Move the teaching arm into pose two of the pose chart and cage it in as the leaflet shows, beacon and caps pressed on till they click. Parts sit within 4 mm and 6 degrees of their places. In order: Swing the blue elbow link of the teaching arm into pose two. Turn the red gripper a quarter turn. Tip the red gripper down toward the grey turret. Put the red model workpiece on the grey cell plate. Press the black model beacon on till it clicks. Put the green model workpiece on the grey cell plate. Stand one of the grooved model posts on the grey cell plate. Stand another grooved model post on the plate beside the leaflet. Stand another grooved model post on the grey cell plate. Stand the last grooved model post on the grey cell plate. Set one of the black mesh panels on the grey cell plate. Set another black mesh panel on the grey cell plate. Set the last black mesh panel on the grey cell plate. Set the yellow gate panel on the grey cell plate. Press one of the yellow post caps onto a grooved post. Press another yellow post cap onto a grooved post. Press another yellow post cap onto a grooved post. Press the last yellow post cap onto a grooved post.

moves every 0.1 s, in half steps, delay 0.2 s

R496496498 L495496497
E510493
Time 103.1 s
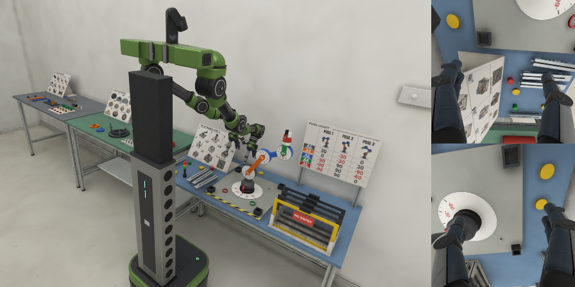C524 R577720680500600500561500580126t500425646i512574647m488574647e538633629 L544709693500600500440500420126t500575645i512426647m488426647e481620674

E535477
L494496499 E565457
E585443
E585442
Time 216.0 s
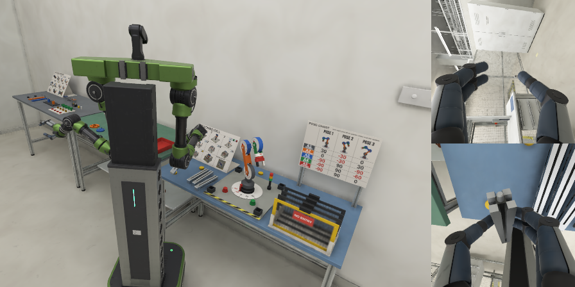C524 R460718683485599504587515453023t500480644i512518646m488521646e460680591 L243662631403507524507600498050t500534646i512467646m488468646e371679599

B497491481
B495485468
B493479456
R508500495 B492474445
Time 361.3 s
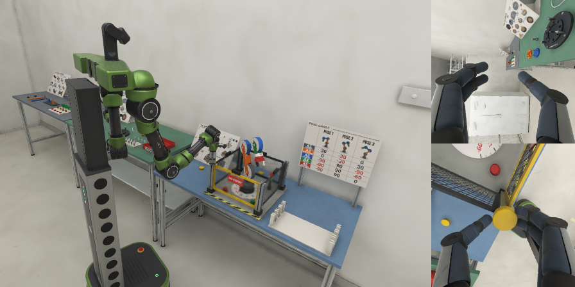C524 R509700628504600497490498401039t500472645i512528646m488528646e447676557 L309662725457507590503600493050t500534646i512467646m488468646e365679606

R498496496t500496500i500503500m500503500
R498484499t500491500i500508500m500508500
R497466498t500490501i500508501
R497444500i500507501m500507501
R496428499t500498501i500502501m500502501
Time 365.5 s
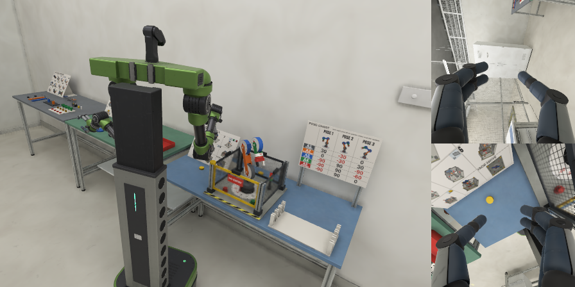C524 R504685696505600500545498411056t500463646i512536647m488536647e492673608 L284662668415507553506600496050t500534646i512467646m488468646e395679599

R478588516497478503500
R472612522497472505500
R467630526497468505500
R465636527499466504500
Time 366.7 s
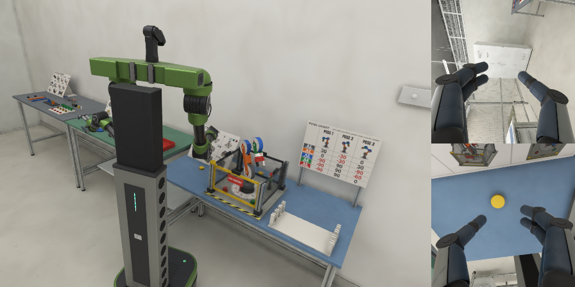C524 R490736706500600498579499438056t500463646i512536647m488536647e490672612 L284662668415507553506600496050t500534646i512467646m488468646e395679599

R497510499502498499500
hold
hold
hold
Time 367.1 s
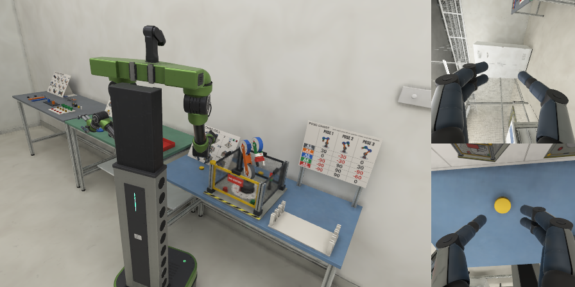C524 R489741707500600499581500441056t500463646i512536647m488536647e490671613 L284662668415507553506600496050t500534646i512467646m488468646e395679599

hold
hold
hold
R500500500
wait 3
R499520496
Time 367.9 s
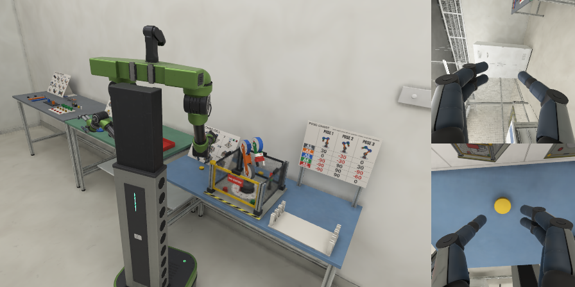C524 R489742707500600500581500441056t500463646i512536647m488536647e490671613 L284662668415507553506600496050t500534646i512467646m488468646e395679599

R499542496
R498560494
R499564496503498501500
R499560498
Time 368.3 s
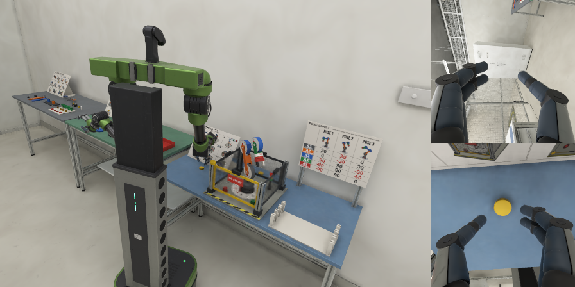C524 R489747707500600499581500441056t500463646i512536647m488536647e490671614 L284662668415507553506600496050t500534646i512467646m488468646e395679599

R499552498
R499534498
hold
hold
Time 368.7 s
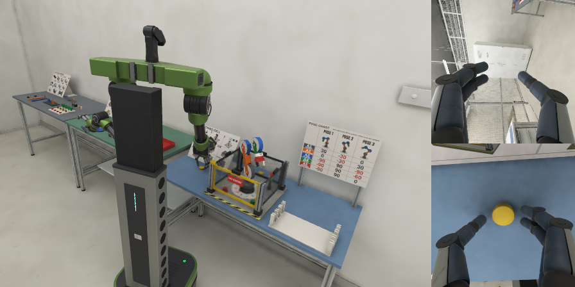C524 R489756707500600500581501442056t500463646i512536647m488536647e490669617 L284662668415507553506600496050t500534646i512467646m488468646e395679599

Rt500504500i500496500m500496500
Rt500505500i500495500m500495500
Rt500505500i500495500m500495500
Rt500505500i500495500m500494500
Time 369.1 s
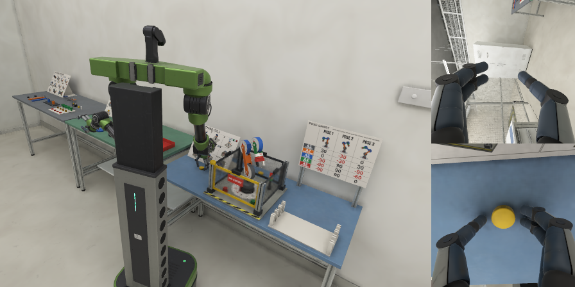C524 R489756707500600501581501442051t500466646i512534647m488534647e491669617 L284662668415507553506600496050t500534646i512467646m488468646e395679599

Rt500505500i500495500m500494500
Rt500505500i500495500m500494500
Rt500505500i500494500m500494500
Rt500505500i500494500m500494500
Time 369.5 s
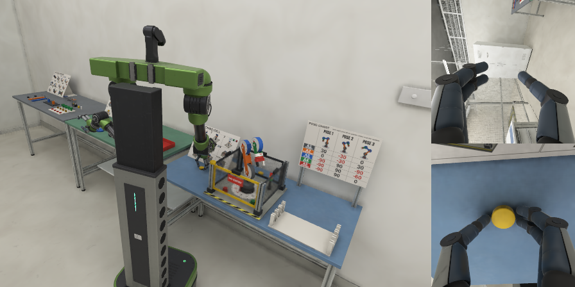C524 R489756707500600501581501442040t500471646i512528647m488528647e491669617 L284662668415507553506600496050t500534646i512467646m488468646e395679599

Rt500505500i500495500m500494500
Rt500501500i500499500m500498500
Rt500514496i500490497m500489497
Rt500526489i500480493m500480493
R499498498t500535482i500473489m500472488
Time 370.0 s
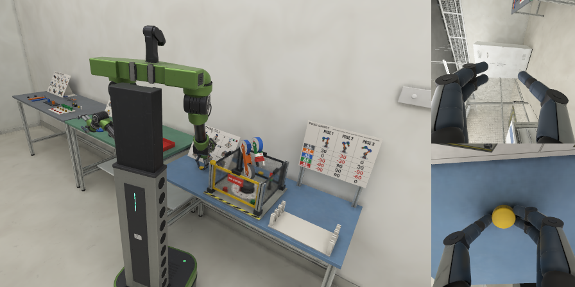C524 R489756707500600500581501442034t500473646i512525647m488525648e491669617 L284662668415507553506600496050t500534646i512467646m488468646e395679599

R499484498t500533483i500473489
R501468497i500471488m500471488
R501454497
R501448497
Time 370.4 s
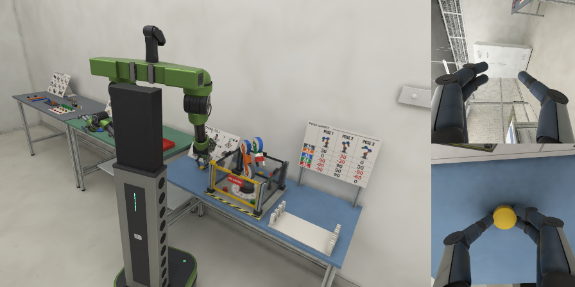C524 R488755707500600501581501442030t500477644i512524647m488524647e490670616 L284662669415507553506600496050t500534646i512467646m488468646e395679599

R501460497
R499476498
R499488498
hold
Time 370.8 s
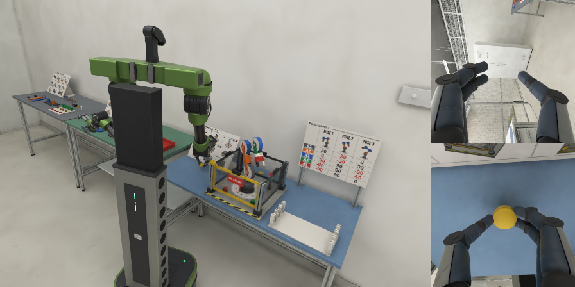C524 R489748707500600501581501442030t500477644i512524647m488524647e490671614 L284662668415507553506600496050t500534646i512467646m488468646e395679599

hold
hold
R514474497498504501500
R529446499498510501500
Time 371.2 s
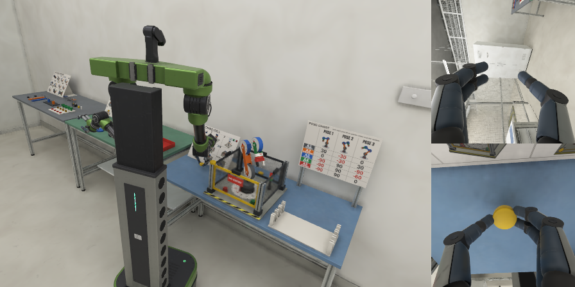C524 R488748707500600501581501442030t500477644i512524647m488524647e490671614 L284662668415507553506600496050t500534646i512467646m488468646e395679599

R556420498496518501500
R580404498496526501500
R598398496494530502500
R608394495494532502500
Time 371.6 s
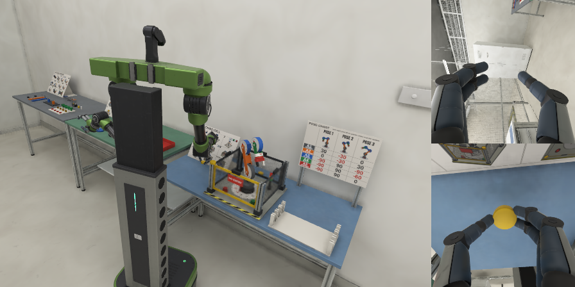C524 R494739707499600499578500437030t500477644i512524647m488524647e492672612 L284662668415507553506600496050t500534646i512467646m488468646e395679599

R612394494496534499500
R611394492497534499500
R611396492497534497500
R613396489499536496500
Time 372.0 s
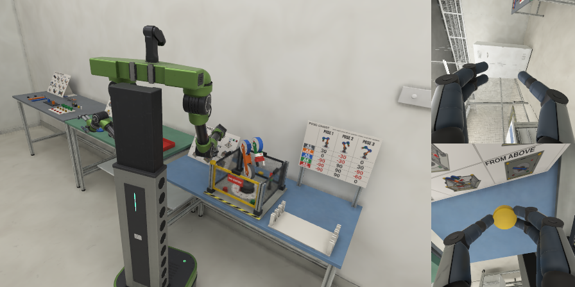C524 R510723707498600497565499424030t500477644i512524647m488524647e497671613 L284662668415507553506600496050t500534646i512467646m488468646e395679599

R614398489501536496500
R616400486503536495500
R618406486503538495500
R621412484504540494500t500531486
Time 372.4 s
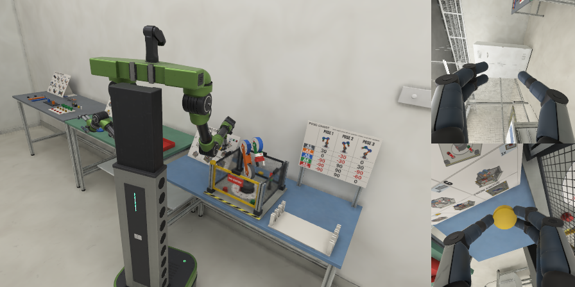C524 R528707705499600498550498413030t500477644i512524647m488524647e504668615 L284662668415507553506600496050t500534646i512467646m488468646e395679599

R628426484506540492500
R628444484506540492500
R609472486506534494500
R584498486504524494500
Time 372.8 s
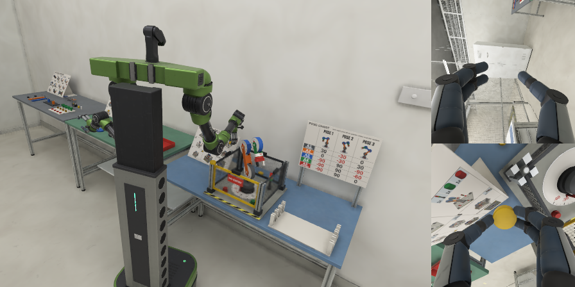C524 R548694703502600500530499405030t500477644i512524647m488524647e511665616 L284662668415507553506600496050t500534646i512467646m488468646e395679599

R550508492503514497500
hold
R509502497
hold
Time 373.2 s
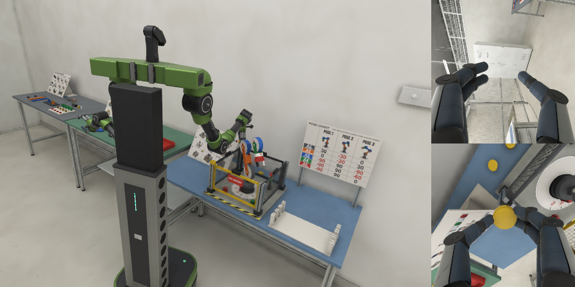C524 R561693702504600502517501401030t500477644i512524647m488524647e514664616 L284662668415507553506600496050t500534646i512467646m488468646e395679599

hold
hold
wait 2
R497498497
hold
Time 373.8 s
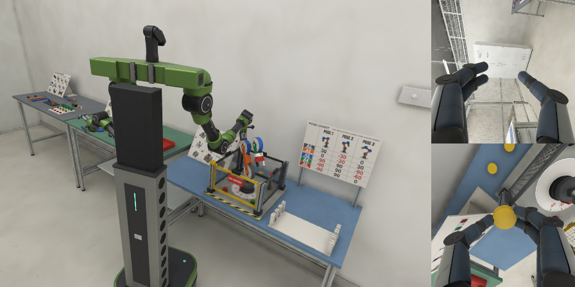C524 R562693702505600502516501401030t500477644i512524647m488524647e515664616 L284662668415507553506600496050t500534646i512467646m488468646e395679599

hold
R497498499
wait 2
R497504497499502496500
R496512495498502494500
R496516495
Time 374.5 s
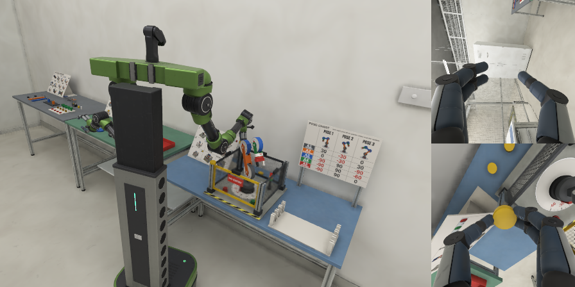C524 R562693702505600502516501401030t500477644i512524647m488524647e514664616 L284662668415507553506600496050t500534646i512467646m488468646e395679599

R499516496
R499514498
R499514498
R499512498
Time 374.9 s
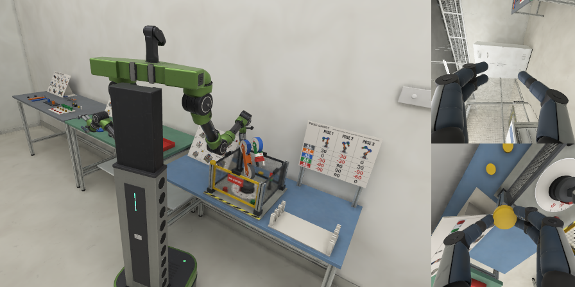C524 R561695701507600501516500401030t500477644i512524647m488524647e513665615 L284662668415507553506600496050t500534646i512467646m488468646e395679599

R499512498
R499508498502500499500t500530486i500470487
hold
hold
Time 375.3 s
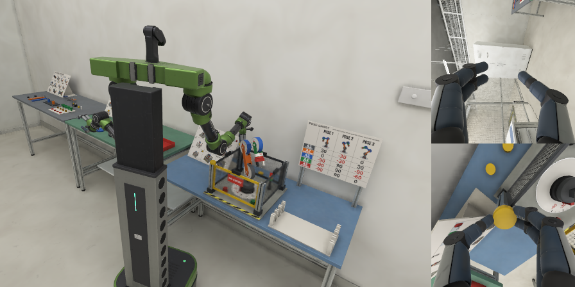C524 R561698701507600501516500401030t500477644i512524647m488524647e513666615 L284662668415507553506600496050t500534646i512467646m488468646e395679599

hold
R499504498
R499508498
R499512498
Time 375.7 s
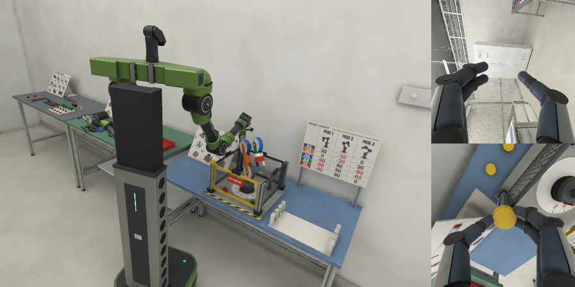C524 R561698701507600502516501401030t500477644i512524647m488524647e513666614 L284662668415507553506600496050t500534646i512467646m488468646e395679599

R499514498
hold
hold
hold
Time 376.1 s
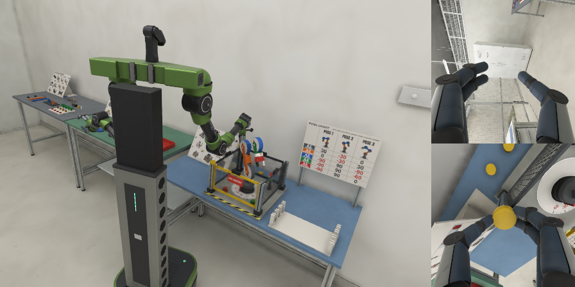C524 R561699701508600502516501401030t500477644i512524646m488523646e513666614 L284662668415507553506600496050t500534646i512467646m488468646e395679599

R497504499
R497498499
R497492499
R499488496
R499488496
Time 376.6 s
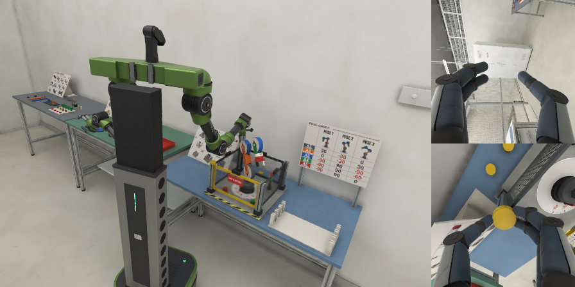C524 R561699701507600501516500401030t500476644i512523646m488523646e513666615 L284662668415507553506600496050t500534646i512467646m488468646e395679599

R499488496
hold
hold
hold
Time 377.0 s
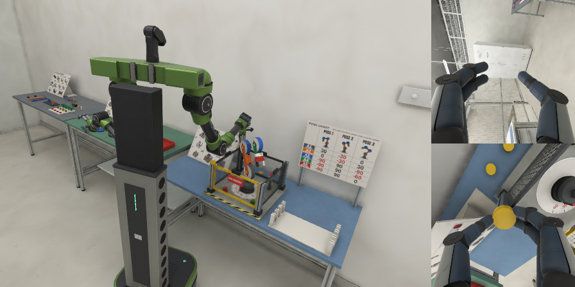C524 R561698701507600502516501401030t500476644i512523646m488523646e512666614 L284662668415507553506600496050t500534646i512467646m488468646e395679599

hold
R499502498
R499508498t500524491i500478492m500479492
R499508498t500508498i500492498m500492498
Rt500499500i500501500m500501500
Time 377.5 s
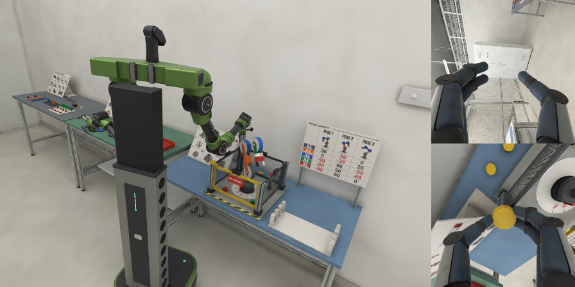C524 R561698701507600502516501401030t500476644i512523646m488523646e512666614 L284662668415507553506600496050t500534646i512467646m488468646e395679599

Rt500498500i500502500m500502500
Rt500497500i500503500m500503500
Rt500497500i500503500m500503500
Ri500503500m500503500
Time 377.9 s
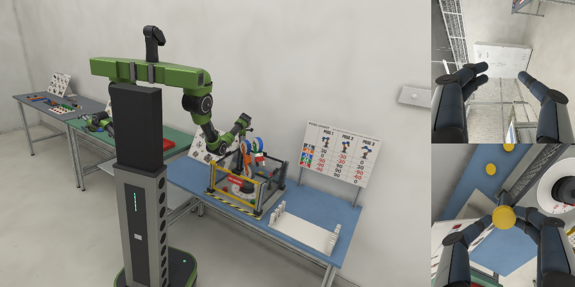C524 R561699701507600502516501401035t500474645i512526646m488525647e512666614 L284662668415507553506600496050t500534646i512467646m488468646e395679599

hold
R497494497t500497500i500503500m500504500
R497476497t500491500i500509500m500510500
R495452497t500491500
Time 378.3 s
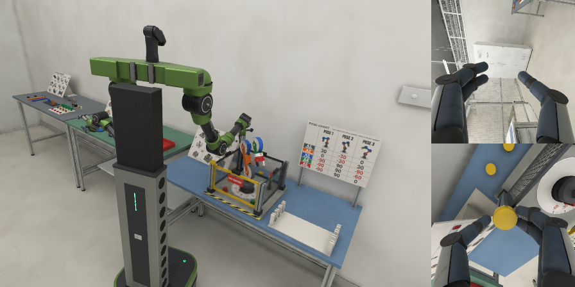C524 R561699701507600502516501401041t500471645i512529646m488529647e512666614 L284662668415507553506600496050t500534646i512467646m488468646e395679599

R495418497i500507500
R492390496501500497500t500498500i500502500m500501500
R494368494503496490500
R493358492507494483500i500499500
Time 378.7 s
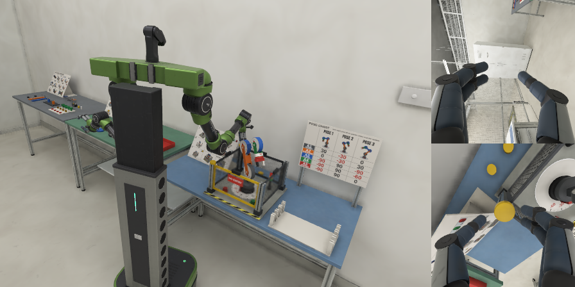C524 R561689701508600502516501401058t500462645i512537646m488537647e513664616 L284662668415507553506600496050t500534646i512467646m488468646e395679599

R494356489511492477500
R496354487516490471500
R497354484517490469500
R495354485518490466500
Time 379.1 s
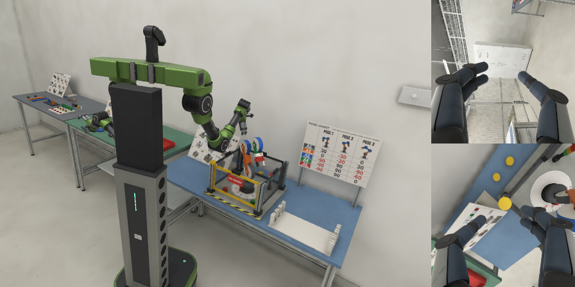C524 R560666700519598508520504402056t500463645i512536646m488536647e514662619 L284662668415507553506600496050t500534646i512467646m488468646e395679599

R494354483518490466500
R494356483518490466500
R494356481518490466500
R492356482521492468500
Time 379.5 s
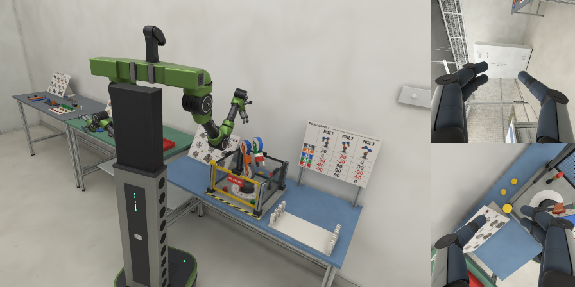C524 R560643698535592519527510404056t500463645i512536646m488536647e515659623 L284662668415507553506600496050t500534646i512467646m488468646e395679599

R491356480521492468500
R489356479521492468500
R489356479521492468500
R489358479521494468500
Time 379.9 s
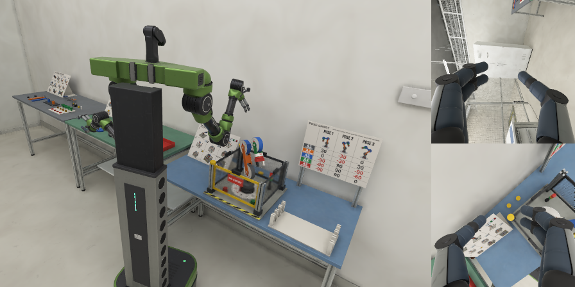C524 R559620696550581531534515407056t500463645i512536646m488536647e517654629 L284662668415507553506600496050t500534646i512467646m488468646e395679599

R487358479521494468500
R486358477521494468500
R485356475521492468500
R485358474521494468500
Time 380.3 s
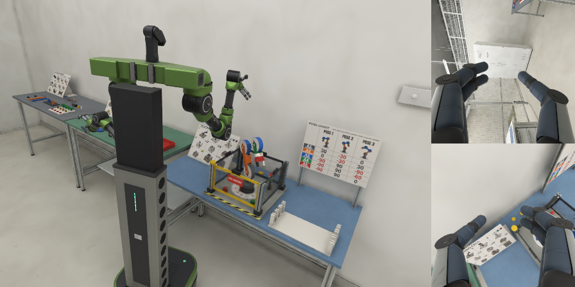C524 R558597693562567542540519410056t500463645i512536646m488536647e519647636 L284662668415507553506600496050t500534646i512467646m488468646e395679599

R483358474523494467500
R482358472522494465500
R482360472522494465500
R482364470523496467500
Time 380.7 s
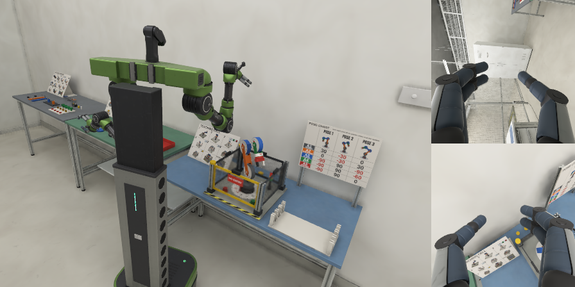C524 R555574690571549551547521414056t500463645i512536646m488536647e522636643 L284662668415507553506600496050t500534646i512467646m488468646e395679599

R483382474519496470500
R486406477515498476500
R490440484
R495466491506500492500
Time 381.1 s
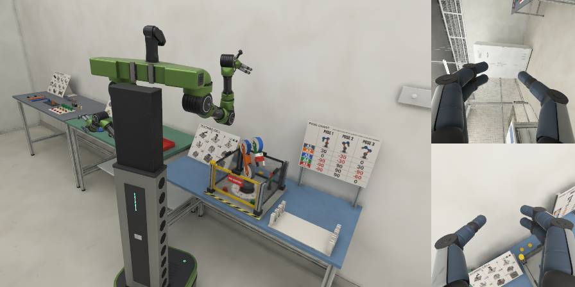C524 R553555686576531557553521418056t500463645i512536646m488536647e524626648 L284662668415507553506600496050t500534646i512467646m488468646e395679599

R498486494
hold
hold
hold
